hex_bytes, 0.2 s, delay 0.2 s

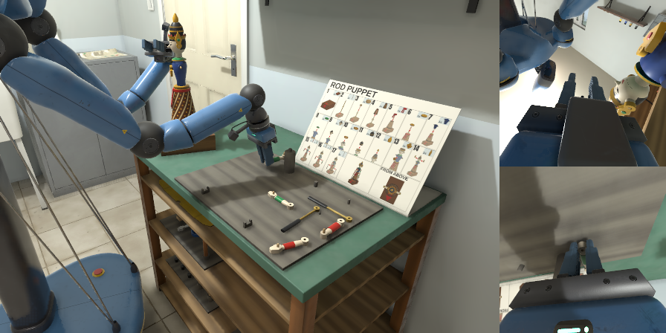R 56 478 990, 22 97 14, -55 0 84, 16. L -334 149 1196, -6 -29 -95, 100 0 -6, 28. Base. Camera 520, 0 45 89, 100 0 0

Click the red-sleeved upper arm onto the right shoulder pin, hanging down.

84684375C7F6864783FFE96E7C58996A28C2840B3B800800800
